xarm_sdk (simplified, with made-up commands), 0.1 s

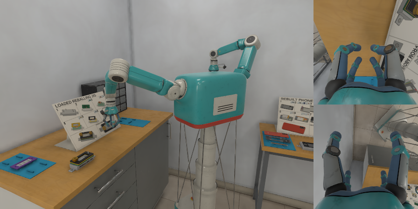R 318 -344 307, 0 0 -100, 0 100 0, 126, tips 0 -73 123, 72 0 123, 0 72 123, -72 0 123. L 289 556 92, -1 1 -100, 14 99 1, 34, tips 0 24 123, 23 0 123, 0 -23 123, -24 0 123. Base. Camera -872 877 536, 84 -47 -26, -49 -87 -2
right.set_servo_cartesian([317.6, -344.1, 307.2, -180.0, 0.0, 179.9])
right.set_gripper_position(850)
right.move_thumb(0.0, -72.6, 123.2)
right.move_index(72.4, 0.0, 123.3)
right.move_middle(0.0, 72.4, 123.3)
right.move_ring(-72.4, 0.0, 123.3)
left.set_servo_cartesian([289.2, 556.4, 92.4, 179.6, -0.8, 172.2])
left.set_gripper_position(227)
left.move_thumb(0.0, 23.8, 122.7)
left.move_index(23.5, 0.0, 123.2)
left.move_middle(0.0, -23.2, 123.2)
left.move_ring(-23.5, 0.0, 123.0)
base.move(0.0, 0.0, 0.0)

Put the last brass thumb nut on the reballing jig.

right.set_servo_cartesian([317.6, -343.9, 307.2, -180.0, 0.0, 179.9])
right.move_index(72.3, 0.0, 123.3)
left.set_servo_cartesian([331.2, 508.2, 84.5, 179.7, -0.7, 184.1])
left.set_gripper_position(230)
left.move_thumb(0.0, 23.5, 122.6)
left.move_index(23.8, 0.0, 123.3)
left.move_middle(0.0, -22.8, 123.2)
left.move_ring(-23.8, 0.0, 123.1)
